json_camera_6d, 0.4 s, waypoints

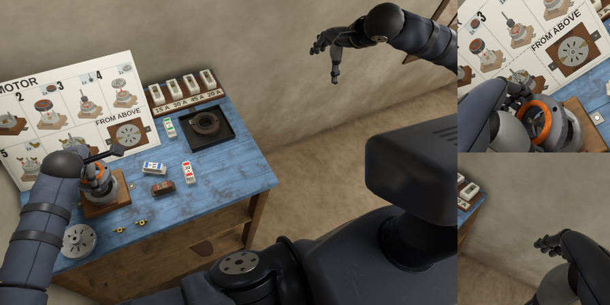R 258 -237 839, -3 54 84, -32 -81 50, 96, tips 15 -12 123, 21 106 124, 4 106 125, -13 107 122, -28 104 102. L -349 54 794, -4 55 83, 45 75 -48, 81, tips 16 -1 125, 21 -97 126, 4 -97 126, -13 -94 121, -28 -94 108. Base. Camera 844, 3 -54 -84
{"right": {"position": [0.258, -0.237, 0.839], "rotation": [-0.948, 0.252, -0.197, -0.318, -0.806, 0.499], "gripper": 0.096, "thumb": [0.015, -0.012, 0.123], "index": [0.021, 0.106, 0.124], "middle": [0.004, 0.106, 0.125], "ring": [-0.013, 0.107, 0.122], "little": [-0.028, 0.104, 0.102]}, "left": {"position": [-0.349, 0.054, 0.794], "rotation": [0.891, -0.360, 0.278, 0.453, 0.753, -0.477], "gripper": 0.081, "thumb": [0.016, -0.001, 0.125], "index": [0.021, -0.097, 0.126], "middle": [0.004, -0.097, 0.126], "ring": [-0.013, -0.094, 0.121], "little": [-0.028, -0.094, 0.108]}, "base": [0.000, 0.000, 0.000]}

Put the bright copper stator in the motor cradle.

{"right": {"position": [0.259, -0.237, 0.839], "rotation": [-0.947, 0.251, -0.198, -0.318, -0.806, 0.499], "gripper": 0.096, "thumb": [0.015, -0.012, 0.123], "index": [0.021, 0.106, 0.124], "middle": [0.004, 0.106, 0.125], "ring": [-0.013, 0.107, 0.122], "little": [-0.028, 0.104, 0.102]}, "left": {"position": [-0.349, 0.058, 0.800], "rotation": [0.892, -0.355, 0.280, 0.450, 0.756, -0.475], "gripper": 0.066, "thumb": [0.017, -0.036, 0.123], "index": [0.020, -0.075, 0.127], "middle": [0.005, -0.086, 0.126], "ring": [-0.013, -0.093, 0.121], "little": [-0.028, -0.094, 0.108]}, "base": [0.000, 0.000, 0.000]}
